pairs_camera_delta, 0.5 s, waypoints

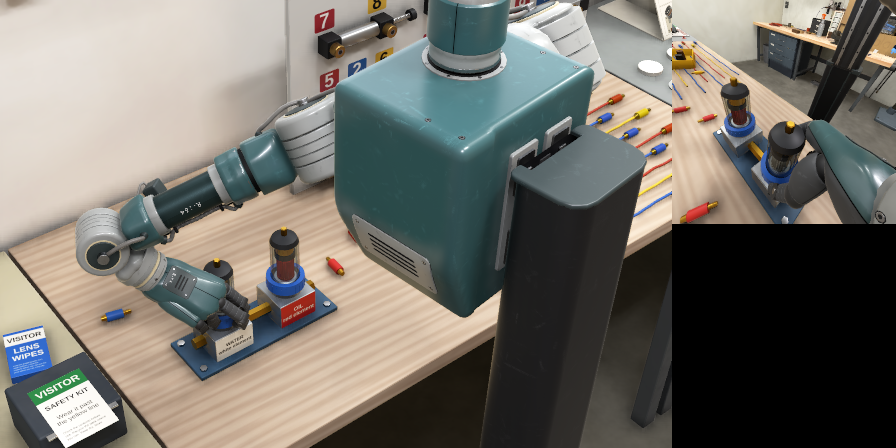R -171 124 1527, 20 43 88, 90 27 -34, 51, tips 14 14 124, 24 81 126, 6 80 125, -9 40 59, -21 40 53. Base. Camera 1136, 1 -78 -63

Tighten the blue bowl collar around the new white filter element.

position x=-2 y=-2 z=+4 rotation rx=+0.1 ry=+49.7 rz=+40.3 grip=-15 thumb thumb_x=+3 thumb_y=+25 thumb_z=-5 index index_x=-2 index_y=-14 index_z=-2 middle middle_x=+0 middle_y=-13 middle_z=-3 ring ring_x=-1 ring_y=+2 ring_z=-3 little little_x=+0 little_y=+1 little_z=-2 | base forward=+0 left=+0 turn_left=+0.0
